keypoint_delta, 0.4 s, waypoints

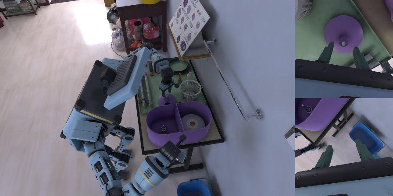R 74 992 420, 17 93 33, 89 0 -45, 60. L 61 1141 966, -1 100 0, -76 -1 -65, 51. Base. Camera 1959, -6 77 63, 100 7 0

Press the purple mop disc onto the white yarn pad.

R500500500 L500525499501500501501499501 B500500500
